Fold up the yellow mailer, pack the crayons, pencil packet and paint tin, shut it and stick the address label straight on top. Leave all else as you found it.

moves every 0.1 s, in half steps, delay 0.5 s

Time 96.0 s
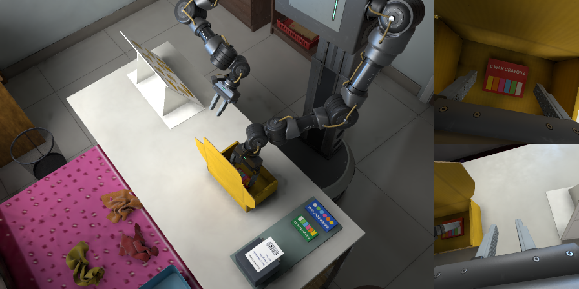C557 R471837502449576460438500579033e453768574 L496863444471593475435500576101e588800469

L554464451502462499500
L559470444502462499500
L566476436499460498500
L570482434499462498500
L574490429500462500500
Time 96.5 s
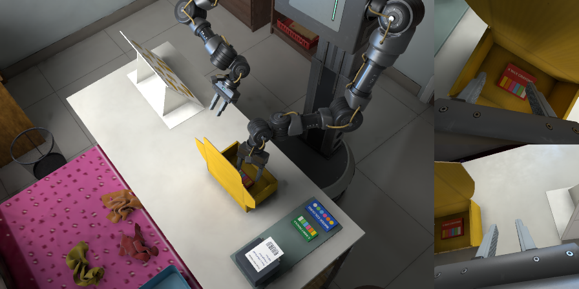C557 R471837502449576460438500579033e453768574 L504854437480593468415500553075e591800466

L576498428500462500500
L577508426500462500500
L577516426500462500500
L572528430499462498500
L570534434499462498500
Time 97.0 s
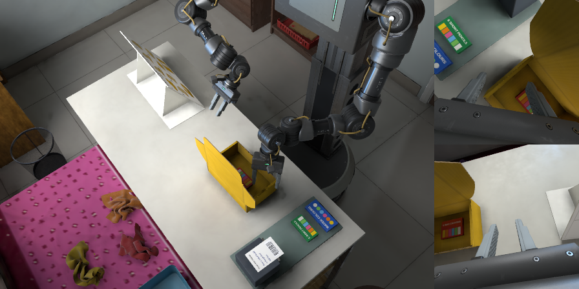C557 R471837502449576460438500579033e453768574 L523847420493593464402500518075e601799456

L563538442499462498500
L555540453500462500500
L543542461498462501500
L534540470498462501500
L523536479499462498500
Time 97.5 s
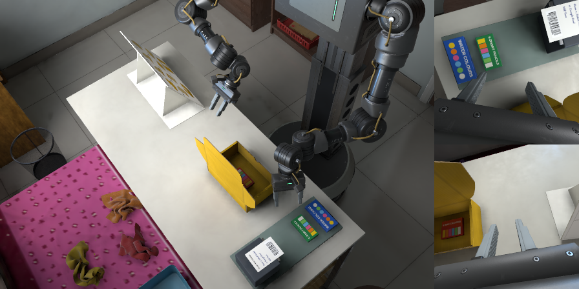C557 R471837502449576460438500579033e453768574 L542853401506593464401500483075e607799454

L518532487499464498500
L510520493500476500500
hold
hold
hold
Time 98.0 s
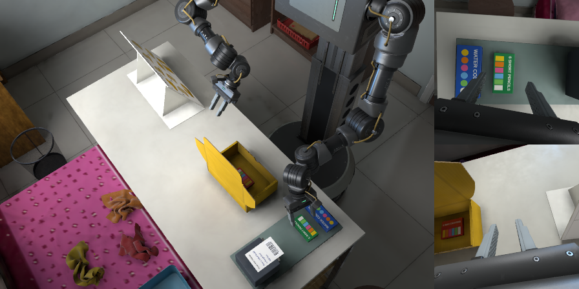C557 R471837502449576460438500579033e453768574 L553863392518593468413500451075e603799454

hold
L500516496
L501534493499502498500
L501538497
L500534500
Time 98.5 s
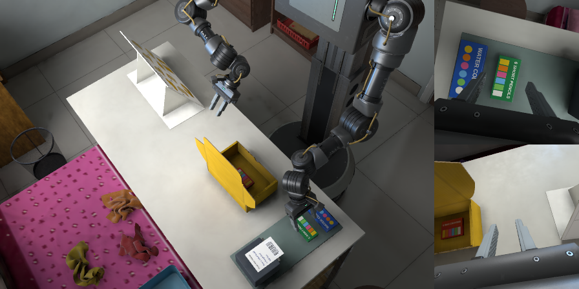C557 R471837502449576460438500579033e453768574 L554866391521593470418500442075e599798454

L500526500e495500503
L498520501e498500501
L500510500
L501504502
hold
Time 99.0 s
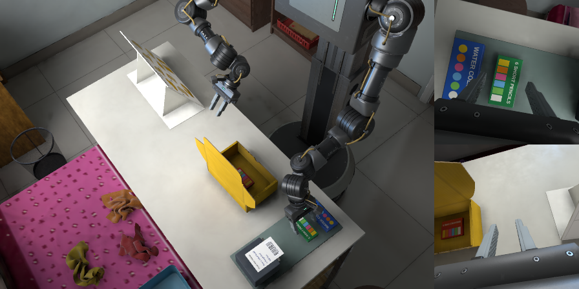C557 R471837502449576460438500579033e453768574 L555873390522593469418501443075e596798455

L500500500501500502474
L500500500
L500502500500500500500
hold
hold
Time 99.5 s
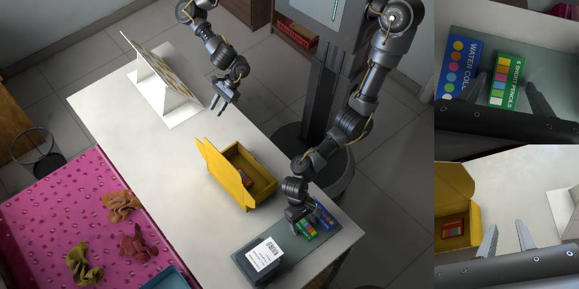C557 R471837502449576460438500579033e453769575 L555875390522593469418500443075e595798455

hold
hold
hold
L500488500
L500474500
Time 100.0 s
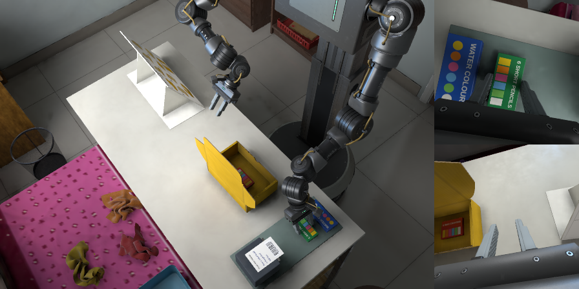C557 R471837502449576460438500579033e453769575 L555876390522593469418500443051e595798455

L500456500
L499442503500502500500
L490440507500516500500
L479446515500530500500
L469452527500536500500
L458452537500538500500
L449454546500538500500
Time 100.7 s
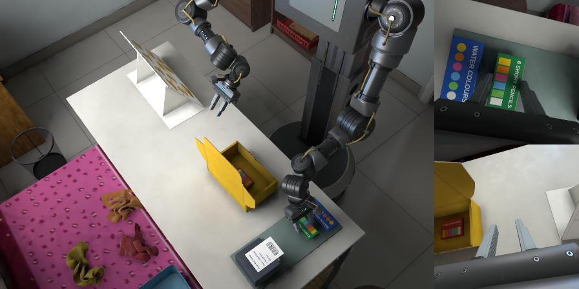C557 R471837502449576460438500579033e453769575 L554869390521593469418500443051e599798454

L441454552498538501500
L435460557498538501500
L429466564500538500500
L423474570499538498500
L420482573499536498500
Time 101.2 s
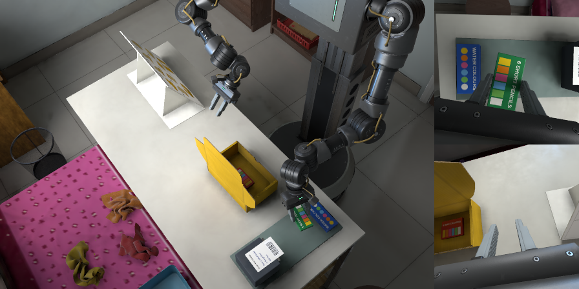C557 R471837502449576460438500579033e453769575 L547855397512593464405500468051e606799452

L420492576499536498500
L422502577500538500500
L426512575500538500500
L429520572500538500500
L434528564500538500500
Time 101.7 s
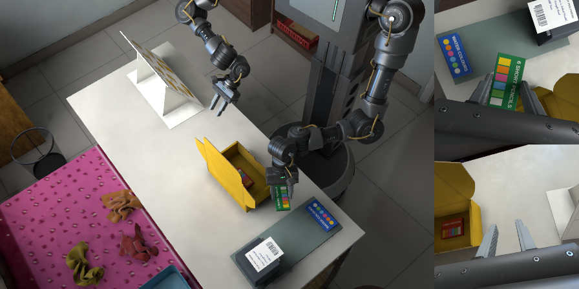C557 R471837502449576460438500579033e453769575 L531847411501592461400500498051e603798452

L442534558502540499500
L454536550502538499500
L462534541503538501500
L471532530501538502500
L477530525501538502500
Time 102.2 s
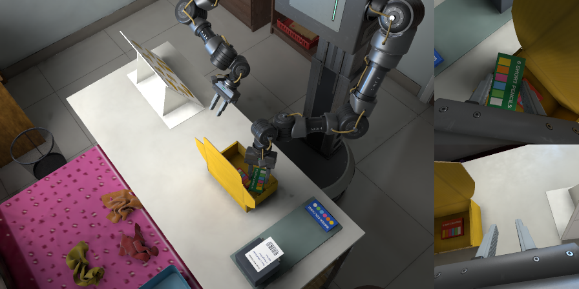C557 R471837502449576460438500579033e453769575 L509849431488592463406501534051e591798460

L484526517503538501500
L488520513503536501500
L495510507501524502500
hold
hold
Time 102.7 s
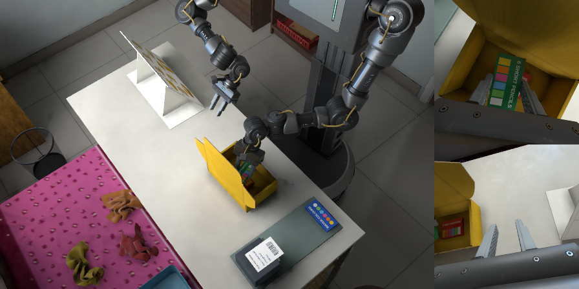C557 R471837502449576460438500579033e453769575 L498858442476592470423501564051e587800468

hold
L502528499
L500552500
L500558500
L500544500
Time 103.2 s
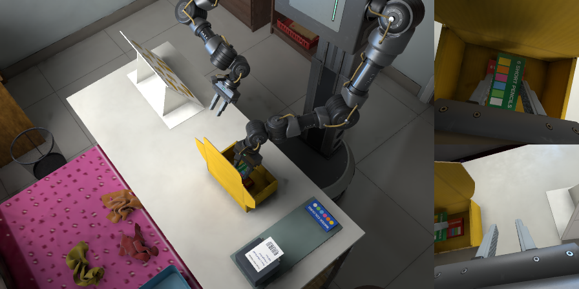C557 R471837502449576460438500579033e453769575 L496861444470593477438500579051e588800469

L500530500
L500516500500500500513
L500506500
hold
hold
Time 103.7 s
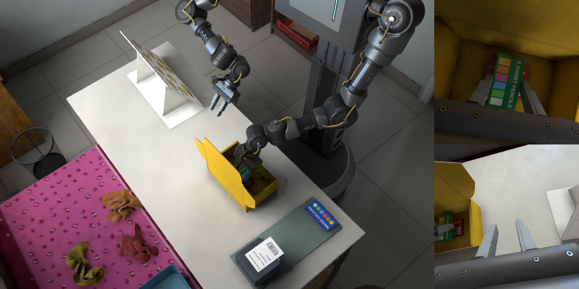C557 R471837502449576460438500579033e453769575 L496871444470593477438500578051e586800470

hold
hold
L502486499
L502468499
L500444500
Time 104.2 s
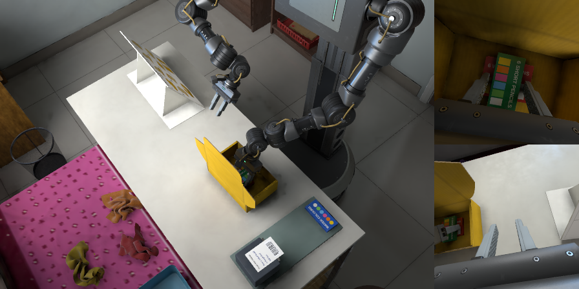C557 R471837502449576460438500579033e453769575 L496874444470593477438500578064e585799470

L500430500500498500524e514500488
L507438496500484500500
L517456489500470500500
L528466484502464499500
L538462477500462500500
L551460468500462500500
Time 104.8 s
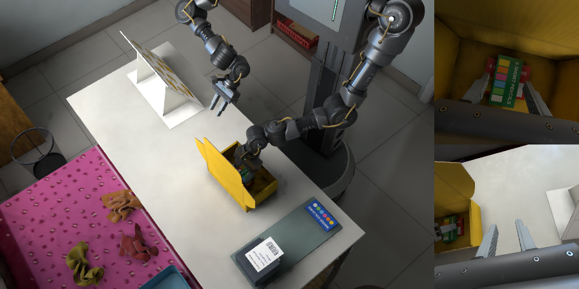C557 R471837502449576460438500579033e453769574 L496866444470593477438500578064e588800469

L562460462500462500500
L572464457500462500500
L580470453500462500500
L586478448500462500500
L592484447499462498500
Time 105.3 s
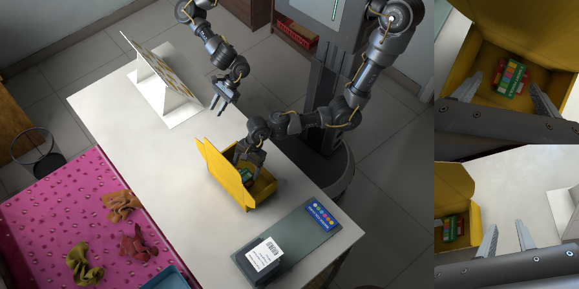C557 R471837502449576460438500579033e453768574 L501855441476593471421499562088e591800467

L596494445499462498500
L596504445500462500500
L596512445500460500500
L593520449500462500500
L589526451499462498500
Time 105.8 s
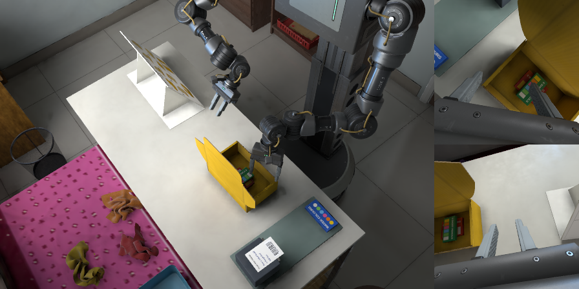C557 R471837502449576460438500579033e453768574 L522846429488593464404499528088e606800456

L584532453501462497500
L577536457500462500500
L572542461500462500500
L564544468499462498500
L555546472499462498500
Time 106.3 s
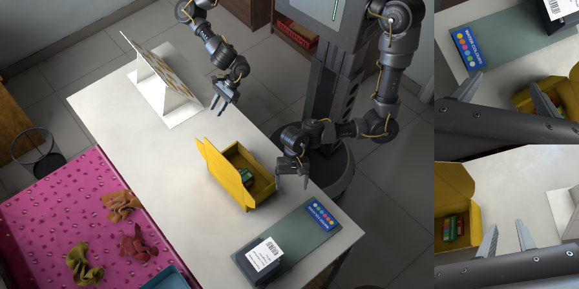C557 R471837502449576460438500579033e453768574 L547848416501593462400499494088e621800453

L543546479500462500500
L532542484500464500500
L517526494500478500500
hold
L500500500
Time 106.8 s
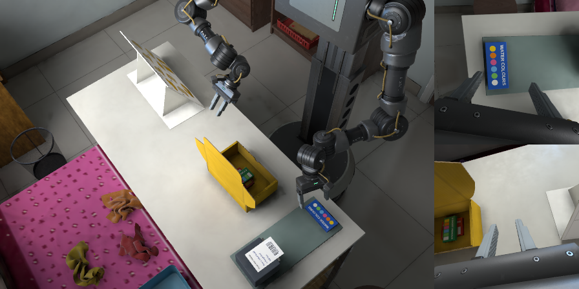C557 R471837502449576460438500579033e453768574 L566859406514593465408500461088e625801457

hold
L500500500
L499510498
L497526495
L497536495
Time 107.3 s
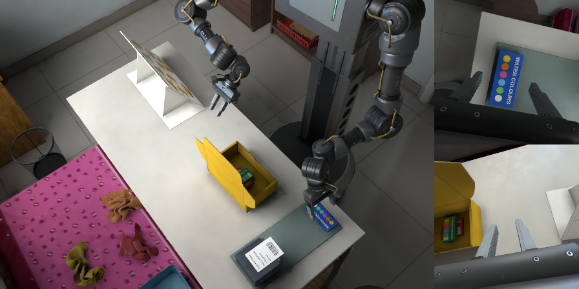C557 R471837502449576460438500579033e453768574 L572866403521593469418500443088e622802459

L499536498
L500530500
L500524500
L500516500
L500508500500500500500
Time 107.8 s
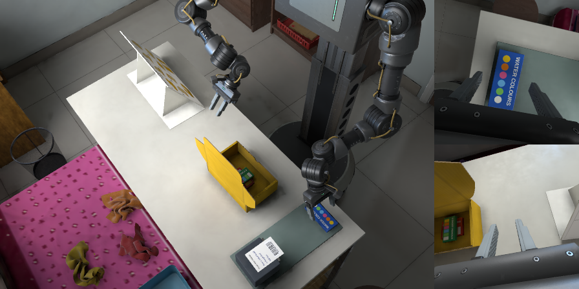C557 R471837502449576460438500579033e453768574 L572869402521593469418500443088e620803461

hold
hold
L500498500500500500465
L500500500
hold
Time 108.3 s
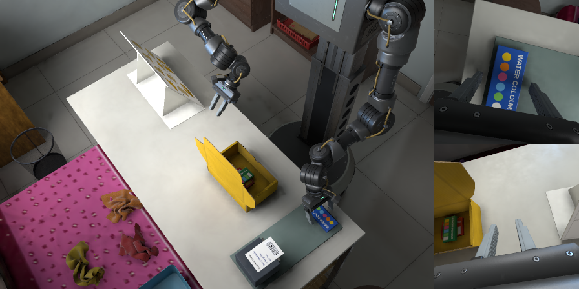C557 R471837502449576460438500579033e453768574 L571875402521593469418500443088e617804464

hold
hold
hold
hold
hold
hold
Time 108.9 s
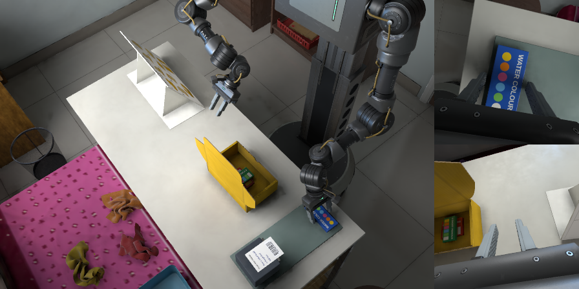C557 R471837502449576460438500579033e453768574 L571876402521593469418500443059e617804464

hold
L500488500
L500474500
L500456500
L501442502500502500500
L492440506500514500500
L479450513500528500500
L466454521502538499500
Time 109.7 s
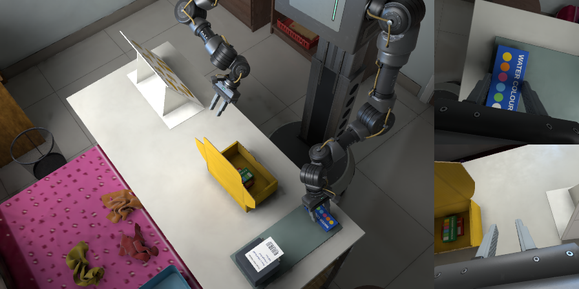C557 R471837502449576460438500579033e453768574 L571873402521593469418500443056e618803463

L456454529502538499500
L443454538500538500500
L433458545498538501500
L423462552498538501500
L417466557500538500500
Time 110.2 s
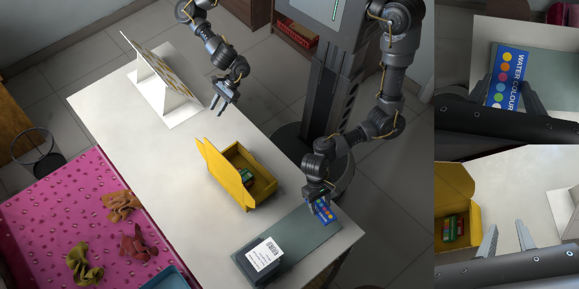C557 R471837502449576460438500579033e453768574 L568860405516593466409500458056e625801457

L411470560500538500500
L410476561500538500500
L411484558499538498500
L413490555499538498500
L416496551500538500500
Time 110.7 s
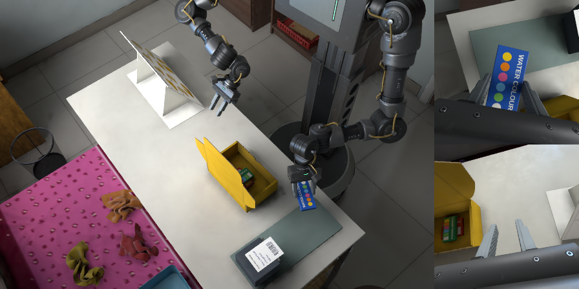C557 R471837502449576460438500579033e453768574 L550849416503593462400500491056e622799452

L421500548500538500500
L426504544500538500500
L430508539500538500500
L433514536501538502500
L436518532503540501500
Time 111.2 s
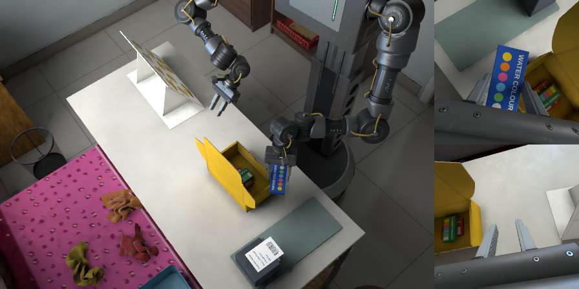C557 R471837502449576460438500579033e453768574 L529846429493592462402501521056e610799452

L440524528503538501500
L445530525500538500500
L447542520500538500500
L453546513501536502500
L470532508501522502500
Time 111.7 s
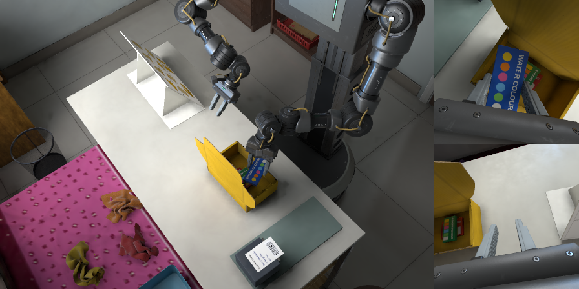C557 R471837502449576460438500579033e453768574 L510848439481592467415501553056e599801461

hold
L499500498
hold
hold
L500526500
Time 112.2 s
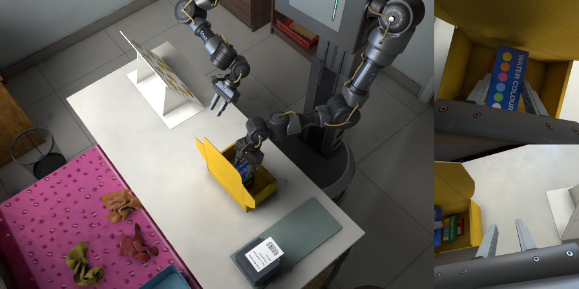C557 R471837502449576460438500579033e453768574 L496858444471593477437500578056e588800470

L500552500
L501558502e492498497
L500544500
L502528499
L503516501500502500512
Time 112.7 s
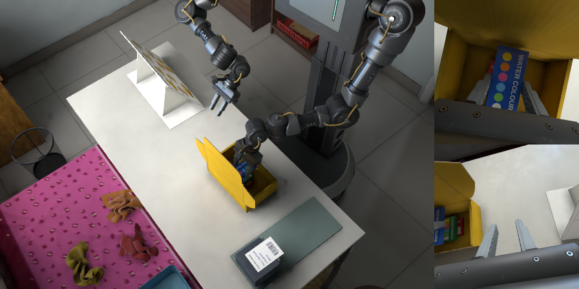C557 R471837502449576460438500579033e453768574 L496860444471593476438500578056e588800470

L501506502
L500502500500500500500
L500500500
hold
hold
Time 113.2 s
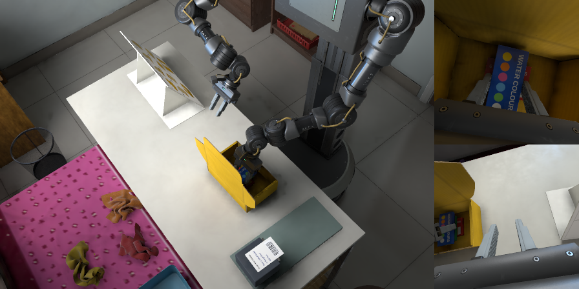C557 R471837502449576460438500579033e453769574 L496871444471593476438500578060e586799470

R482478491498494492540 L500486500
R463458480496488482540 L500468500
R450452476492486479540 L500444500
R449456474488484481540e457422544 L502426499500502500492
R452462471484482486540e470440551 L506420495493514499500
R451464469481482489540 L513422489484526499500
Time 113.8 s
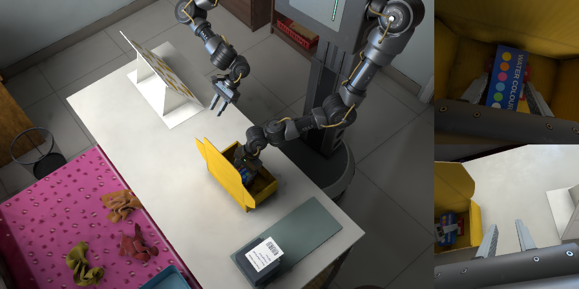C557 R470836502451577459437501578033e452767575 L496870444471593476438500578068e586800470

R451474469479484495529 L517424485480532501500
R450480467478484500500 L516424483480532501500
R448490468477486503500 L514422479478534500500
R446498469477488507500 L514424479478534500500
R447504471476490510500e508516512 L513424478478532500500
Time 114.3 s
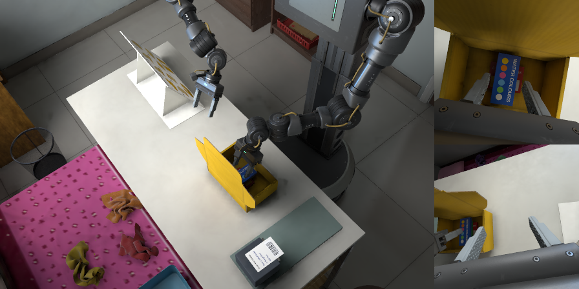C557 R457825495470578445428519567095e442750586 L497852443469591474445505584060e591801467

R448508472476494514500 L513428478478532500500
R449514474479498517500 L511434477478532500500
R450520476481502521500 L508440476478532500500
R458522479487508522500 L506446477479530499500
R465524484489512523500 L505450475478532500500
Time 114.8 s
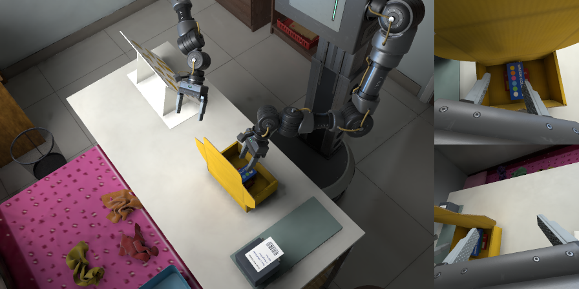C557 R444823486475565428420529553109e443751593 L501832439460586468472522593060e599800460

R470522486493516521500 L502456477478532500500
R475520490495518521500 L500460478478532500500
R481518489495518521500 L496464479479532499500
R485516492495518521500e528540462 L495472480479530499500
R487514491495520521500 L493476481479532499500
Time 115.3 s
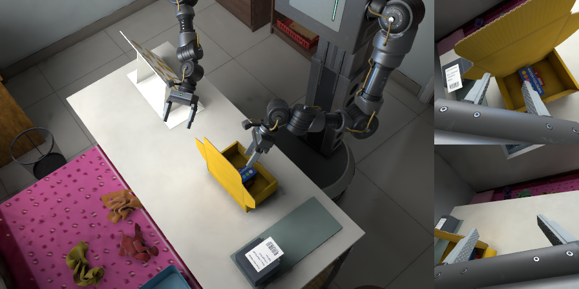C557 R432827480463548420417522551109e447761589 L503817433450579465499540592060e602801459

R487512493496522520500 L493478481479532499500
R492510493496522520500 L491484482479532499500
R495506494496520518500 L489486483479532497500
R498504492494520519500 L487492484480534496500e484490481
R498504492494522519500 L484496486481534498500e487486473
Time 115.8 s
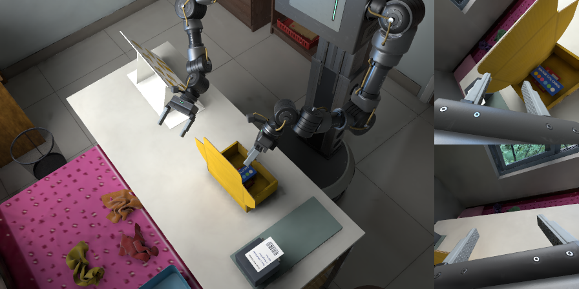C557 R427831477444535425423510563109e454771581 L502808427441573466524557579060e599802464

R498502492493522517500 L484500486483534497500e488486463
R499502494495520516500 L485504487487532496500e488484463
R500500496496512511500 L489502492492522497500
hold
hold
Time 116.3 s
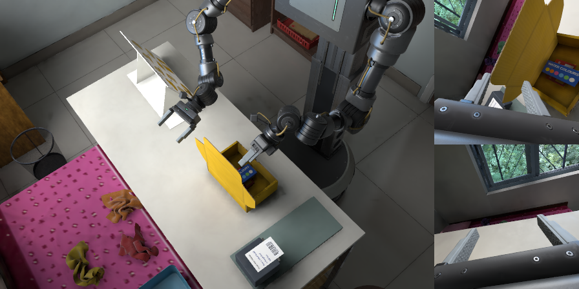C557 R425833476428523435433502575109e463779572 L500806423434569471544567559060e595801464

hold
hold
hold
R501500497
L500500500
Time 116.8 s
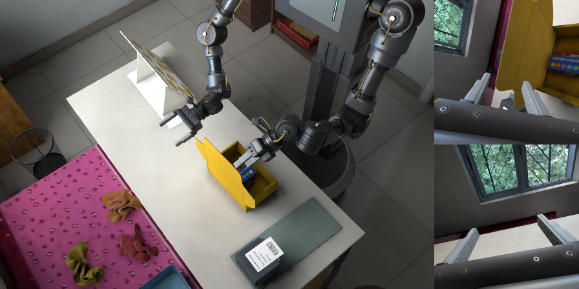C557 R425833474419514443442499581109e472785563 L497806421430568478555571544060e594798457

hold
hold
L476522492
L456544484
L453554481499498498500
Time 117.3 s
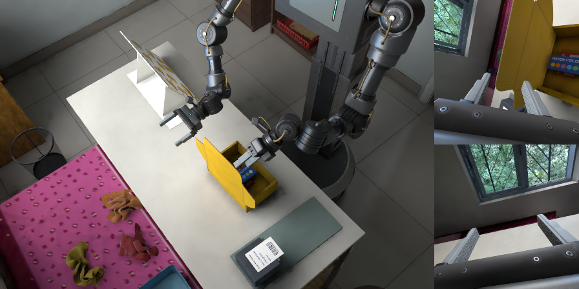C557 R425833474419514443442499581109e472786563 L497806421430568478555571544060e594798457

L459544485496498502500
L479522493489500514500
L499504503481500525500
L511496508476500532500
L512496510474500533500
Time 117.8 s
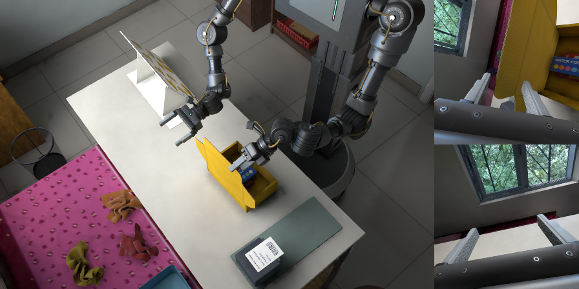C557 R425833474419514443442499581109e472786563 L491812419430569479556570544060e594797456

L510498506474500533500
L508500507474500533500
L508504507474498533500
R500500500 L511508508474498533500
L519516515476500532500
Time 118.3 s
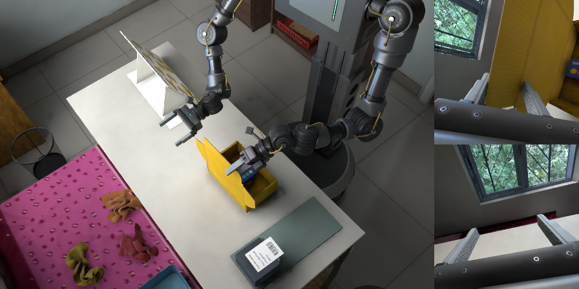C557 R425833474419514443442499581109e472785563 L489815419419550469540586532060e607800456

L526526521477500530500
R499502498500502500500 L529538521479500526500
L526554521483500520500
L519562515484500517500
L512558510487500518500
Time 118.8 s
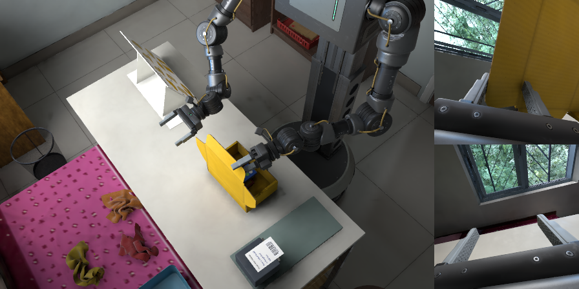C557 R425833474419514443442499581109e472785563 L491815421410519461515598513061e615803463

L504552504487500515500
L501544502490500512500
L501528502
L509510504
L534486514
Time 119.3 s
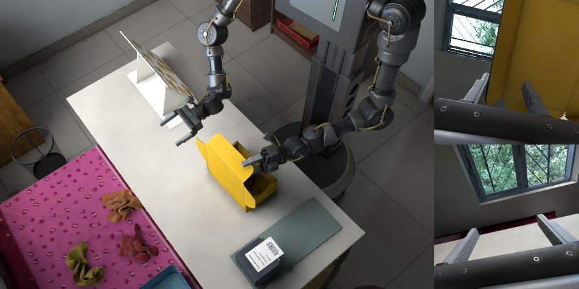C557 R425833474419514443443499582109e473786562 L498825426409490460492599493060e617806472

L560470521503500501540
L570468510514498506540
L565472487529496513540
L558476464535494516540
L552480447535494516531
